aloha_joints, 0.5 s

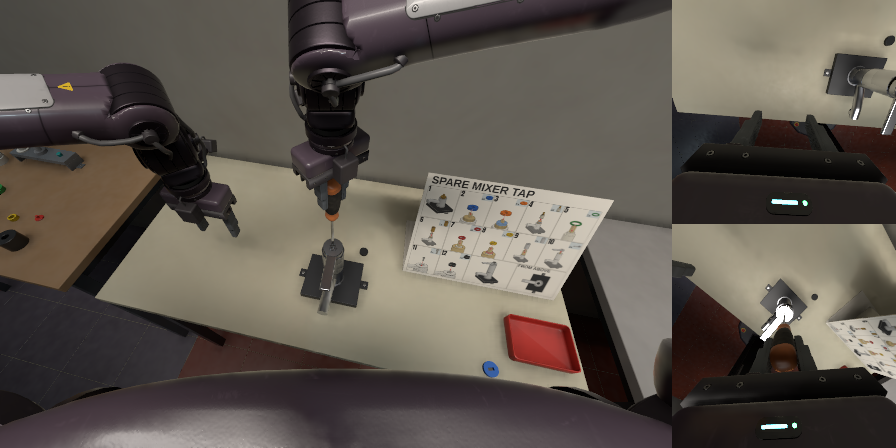R joints 132 9 -115 100 -64 37 -35, 438 9 374, 0 0 -100, 59 -81 0, 29. L joints 126 49 -132 115 -69 15 -43, 440 248 273, 0 0 -100, -21 -98 0, 62. Torso joints 855. Base. Head 0 55. Camera 128 2 735, 57 0 -82, 0 -100 0
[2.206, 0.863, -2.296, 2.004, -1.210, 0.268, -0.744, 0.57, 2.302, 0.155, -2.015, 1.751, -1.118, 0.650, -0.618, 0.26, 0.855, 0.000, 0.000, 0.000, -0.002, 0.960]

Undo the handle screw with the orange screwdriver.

[2.206, 0.863, -2.295, 2.005, -1.210, 0.268, -0.743, 0.57, 2.235, 0.171, -1.939, 1.726, -1.225, 0.602, 0.510, 0.00, 0.855, 0.000, 0.000, 0.000, -0.001, 0.960]
